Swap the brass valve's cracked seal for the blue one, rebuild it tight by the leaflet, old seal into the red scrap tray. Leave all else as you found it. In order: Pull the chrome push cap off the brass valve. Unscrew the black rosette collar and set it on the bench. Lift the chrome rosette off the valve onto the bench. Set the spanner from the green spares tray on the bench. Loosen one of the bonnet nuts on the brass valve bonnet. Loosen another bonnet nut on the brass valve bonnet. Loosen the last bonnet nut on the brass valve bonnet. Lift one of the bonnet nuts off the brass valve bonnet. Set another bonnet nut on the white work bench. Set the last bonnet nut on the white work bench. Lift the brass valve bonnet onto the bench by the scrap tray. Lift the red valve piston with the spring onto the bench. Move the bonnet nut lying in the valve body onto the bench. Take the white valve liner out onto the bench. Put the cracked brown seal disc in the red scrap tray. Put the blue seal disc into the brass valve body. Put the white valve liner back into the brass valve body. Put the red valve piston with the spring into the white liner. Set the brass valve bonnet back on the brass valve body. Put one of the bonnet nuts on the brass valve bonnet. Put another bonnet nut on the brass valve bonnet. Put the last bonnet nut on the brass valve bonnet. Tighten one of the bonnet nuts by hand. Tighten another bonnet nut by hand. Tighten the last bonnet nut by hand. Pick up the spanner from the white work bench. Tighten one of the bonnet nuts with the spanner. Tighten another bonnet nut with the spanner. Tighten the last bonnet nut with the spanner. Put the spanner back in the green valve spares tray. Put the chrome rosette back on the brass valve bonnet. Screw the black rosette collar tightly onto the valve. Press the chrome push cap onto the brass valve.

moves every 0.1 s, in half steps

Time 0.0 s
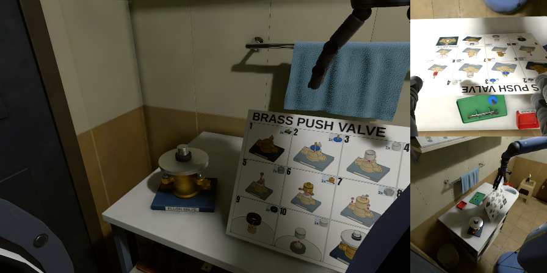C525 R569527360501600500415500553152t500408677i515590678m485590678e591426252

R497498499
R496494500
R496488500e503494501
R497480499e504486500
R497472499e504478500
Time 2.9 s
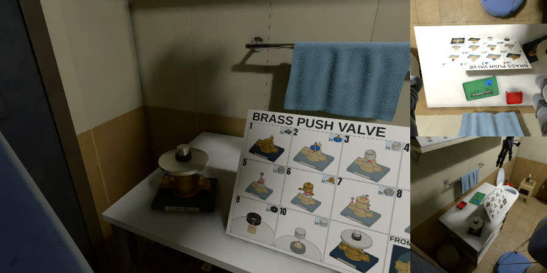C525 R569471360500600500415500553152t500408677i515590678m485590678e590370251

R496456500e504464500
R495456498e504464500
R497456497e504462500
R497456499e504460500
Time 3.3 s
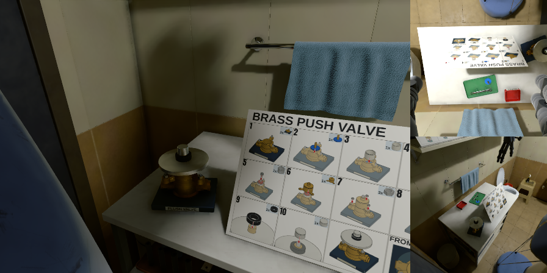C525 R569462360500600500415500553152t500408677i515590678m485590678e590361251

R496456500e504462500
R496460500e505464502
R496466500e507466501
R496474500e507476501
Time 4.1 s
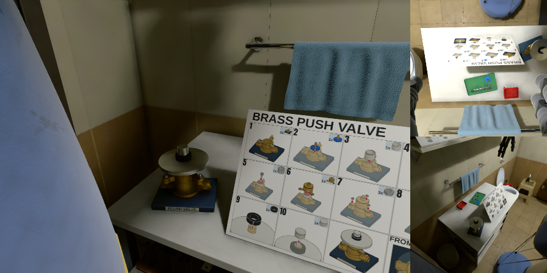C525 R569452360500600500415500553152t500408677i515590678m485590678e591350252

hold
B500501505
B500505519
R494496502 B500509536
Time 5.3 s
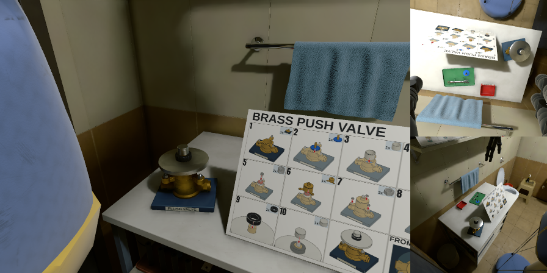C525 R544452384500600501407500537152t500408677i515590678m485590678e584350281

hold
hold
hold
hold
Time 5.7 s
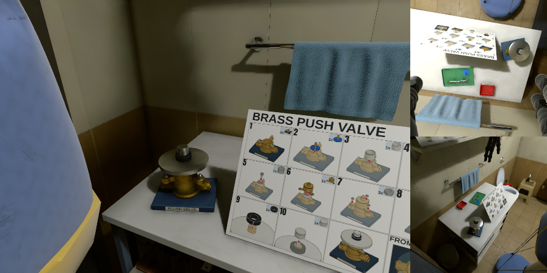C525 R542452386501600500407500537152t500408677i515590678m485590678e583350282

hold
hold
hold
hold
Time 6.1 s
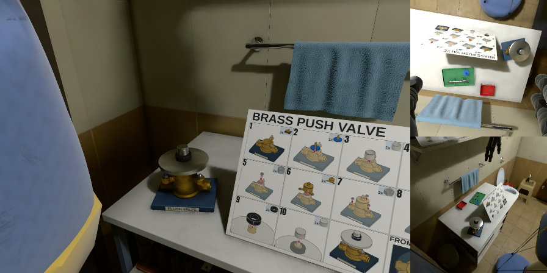C525 R543452385500600500407500537152t500408677i515590678m485590678e583350282

hold
hold
hold
hold
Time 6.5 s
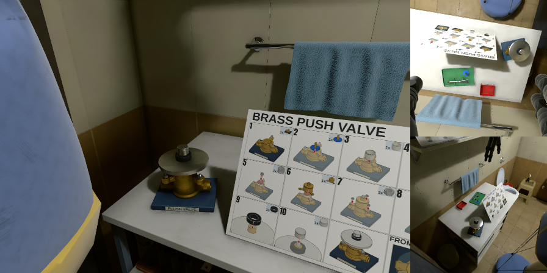C525 R543452385500600500407500537152t500408677i515590678m485590678e583350282

hold
R494496499
R491494498
hold
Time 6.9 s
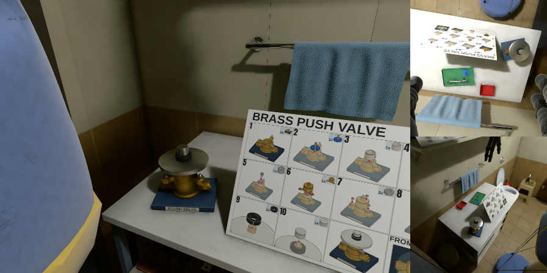C525 R542451385500600500407500537152t500408677i515590678m485590678e583350282

hold
hold
hold
hold
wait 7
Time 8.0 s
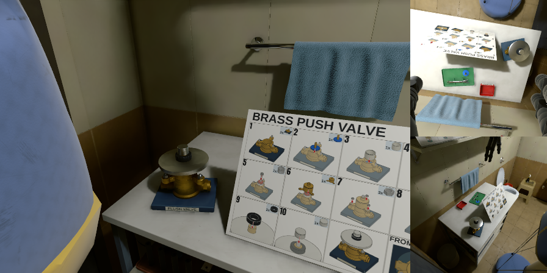C525 R542451385500600500407500537152t500408677i515590678m485590678e583350282

R488508501t500506500i500494500m500494500
R478524501t500512500i500488500m500488500
R464548505t500511500i500489500m500489500
R450568508t500509499i500490499m500490499e509524545
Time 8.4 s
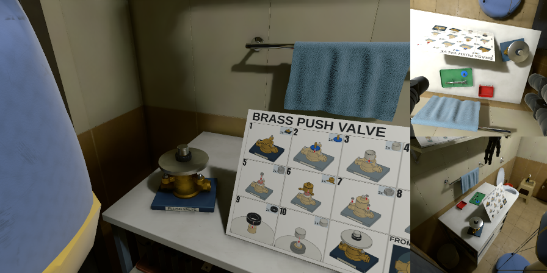C525 R538457385501600500407500537138t500419677i515579679m485579679e584352286

R439584511t500507500i500489500m500489500e506528556
R433592512t500506500i500489500m500489500e504534565
R431596511t500506500i500488500m500488500e503538571
R431596511t500507500i500489500m500489500e500540576
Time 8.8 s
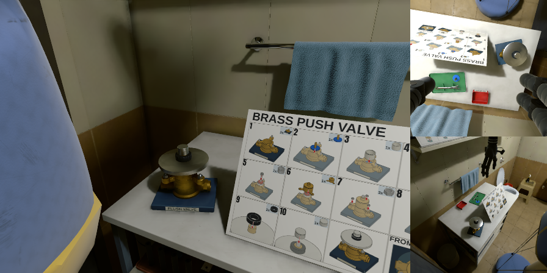C525 R525478389501600500407501537116t500427677i515566678m485566678e583357301

R433596510t500508500i500489500m500489500e496542577
R433596510t500508500i500488500m500488500e491546580
R433596510t500508500i500488500m500488500e486548584
R433596510t500509500i500488496m500488496e482552587
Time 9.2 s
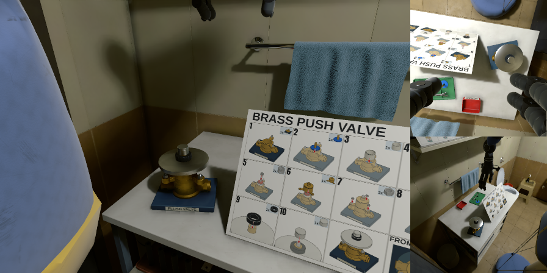C525 R511499392501600500407501537092t500437677i515552678m485552678e579365320

R431596511t500509500i500488490m500488490e478556588
R431596513t500509499i500487483m500487483e472560587
R431596513t500509499i500489486m500489486e470562586
R433596512t500511493i500497493m500497493e464568587
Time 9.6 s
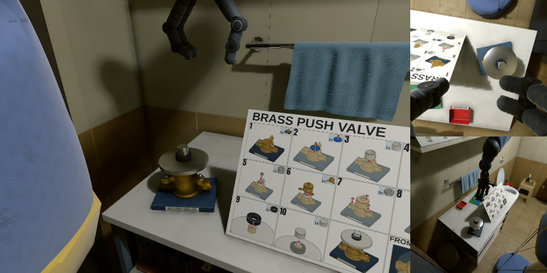C525 R496521395501600500407501537064t500448676i515534662m485534662e571377340

R433596512t500512488i500497498m500497498e461568584
R435596512t500513484i500497499m500497499e458572580
R437592511t500511491i500501500m500501500e457574575
R441584510t500504499i500497498m500497498e458572566
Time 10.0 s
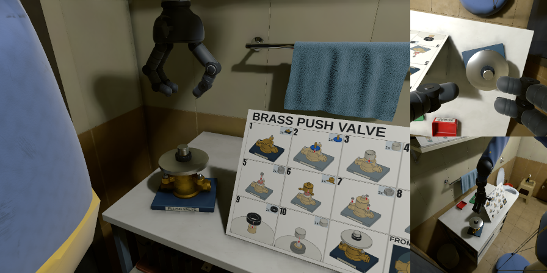C525 R482542398500600500407501537044t500465661i515532660m485532660e560391359

R455564509t500497502i500499500m500499500e468556547
R470542505t500500497
R484520502t500503496
Rt500501498i500499500m500499500
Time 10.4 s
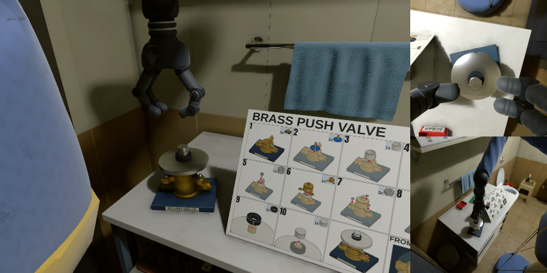C525 R475553399500600500407500537043t500466659i515531660m485531660e555400366

R498498499500500500500t500505498i500494498m500494498
Rt500502500i500499500m500499500
Ri500501500m500501500
Ri500503501m500503501
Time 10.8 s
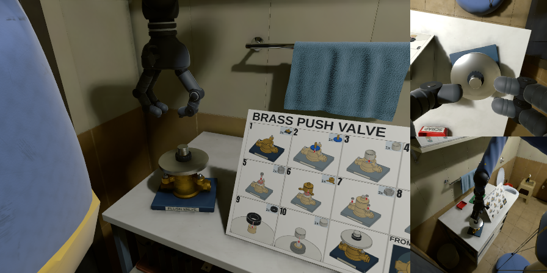C525 R475553399500600500407500537038t500468659i515529660m485529660e555400366

R496500499500498500500
R498502500500486500500
R500506502500470500500
R501510506500446500500e491496504
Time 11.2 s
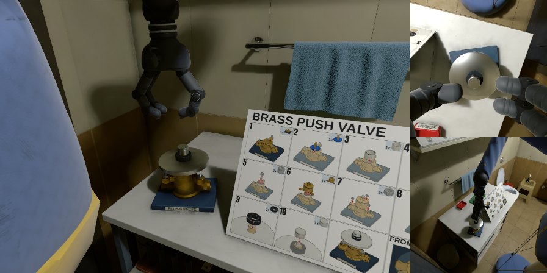C525 R476554400500600500404500526039t500468659i515530660m485530660e554400367

R504516509502426500500e483494506
R505518511502418500500e481492507
R505520511500416500500e482496509
R505520511500416500500e482496509
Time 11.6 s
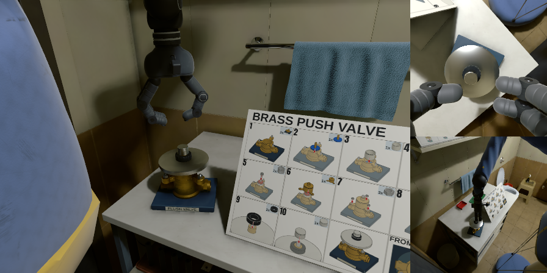C525 R477559402500600500405500467039t500468659i515530660m485530660e549398368

R505520511500414500500e480496509
R505518511500414500500e480496509
R504518509500414500500e478494510
R504520509500416502500e475494508
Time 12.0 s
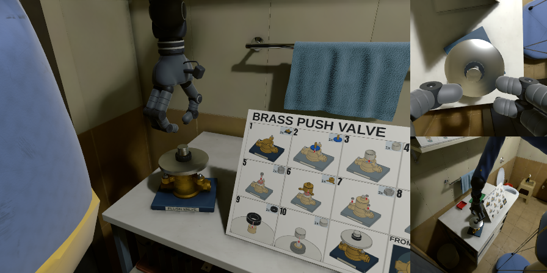C525 R479564405500600500445500416039t500468659i515530660m485530660e544396371

R504520509502418501500e480500509
R504522507502432500500e506528509
R503524503500452500500e535556508
R500526502500474500500e539562507
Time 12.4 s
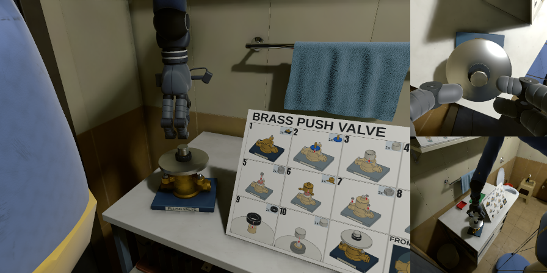C525 R480569406500600500493500400039t500468659i515530660m485530660e544401372

R498520500e524546506
R498512499e511526503
Re504510501
hold
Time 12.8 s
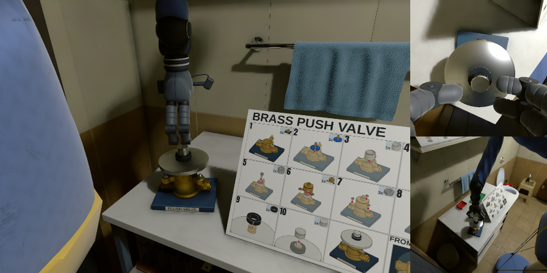C525 R480572407500600500497500400039t500468659i515530660m485530660e547407373

hold
R498498499
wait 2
R498498500
hold
